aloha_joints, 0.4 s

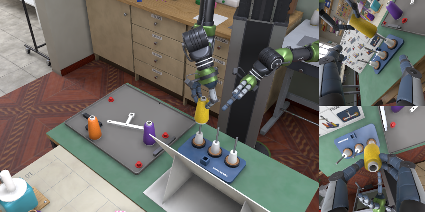R joints -7 7 120 28 -98 144, 492 -121 1058, -2 -1 -100, -58 -82 2, 31, tips 0 -24 144, 12 24 146, -12 25 146. L joints -47 -30 125 3 -56 37, 376 -33 998, 87 -41 -28, -42 -30 -86, 126, tips 0 75 145, 12 -74 147, -12 -74 147. Torso joints 732. Base. Camera 1405 45 1787, -73 -27 -63, -35 94 0
[-0.829, -0.515, 2.178, 0.057, -0.970, 0.645, 1.00, 0.000, 0.075, 0.145, 0.012, -0.074, 0.147, -0.012, -0.074, 0.147, -0.118, 0.120, 2.103, 0.497, -1.718, 2.510, 0.25, 0.000, -0.024, 0.144, 0.012, 0.024, 0.146, -0.012, 0.025, 0.146, 0.732, 0.000, 0.000, 0.000]

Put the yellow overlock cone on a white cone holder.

[-0.829, -0.515, 2.178, 0.057, -0.969, 0.644, 1.00, 0.000, 0.075, 0.145, 0.012, -0.074, 0.147, -0.012, -0.074, 0.147, -0.118, 0.048, 1.996, 0.491, -1.560, 2.425, 0.13, 0.000, -0.005, 0.138, 0.012, 0.009, 0.142, -0.012, 0.009, 0.142, 0.732, 0.000, 0.000, 0.000]
